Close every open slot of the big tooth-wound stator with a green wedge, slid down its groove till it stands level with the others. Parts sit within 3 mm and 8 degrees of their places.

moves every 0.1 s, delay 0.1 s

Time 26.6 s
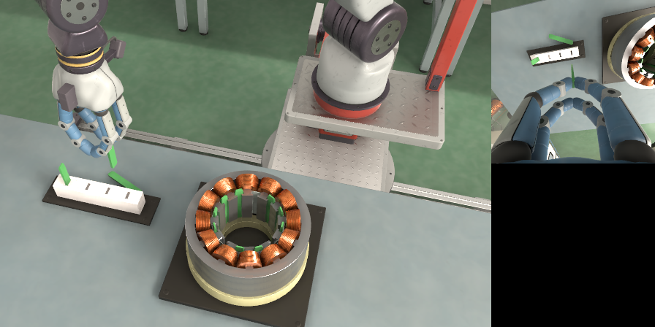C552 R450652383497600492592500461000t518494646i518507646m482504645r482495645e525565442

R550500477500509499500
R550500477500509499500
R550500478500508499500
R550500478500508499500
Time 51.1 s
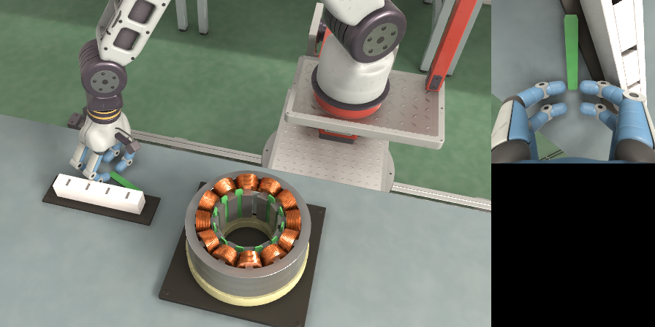C552 R435710414486598488438482423018t518483631i518517630m482517630r482483631e502577445

R500501500
hold
R500501500
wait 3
Rt500503500i500497500m500497500r500504500
Rt500505500i500495500m500495500r500505500
hold
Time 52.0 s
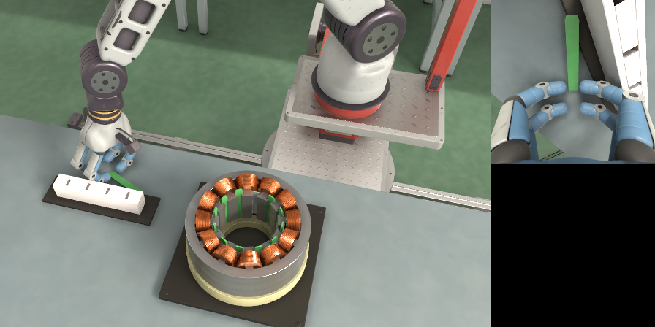C552 R435711414486598488438482423015t518484630i518516630m482516630r482484631e502577445

Rt500503500i500495500m500495500r500505499
Rt500503500i500495500m500495500r500505499
R500501500t500498500i500500499m500495500r500505500
Ri500500499m500495500r500505500
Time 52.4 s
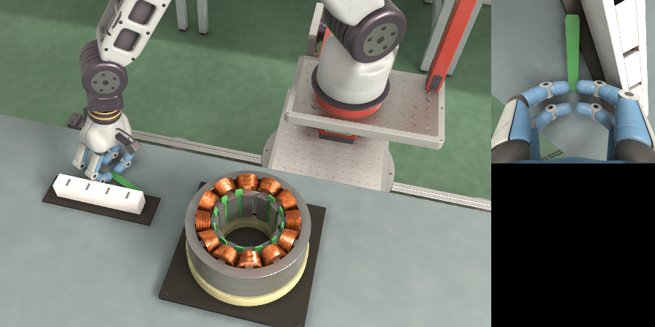C552 R435711414486598488438482423009t518488631i518513632m482510631r482490630e502577445

Rm500495500r500504500
Rt500501500i500497499m500499499r500501499
Rt500504499i500494497m500496497r500503497
Ri500493497r500504497
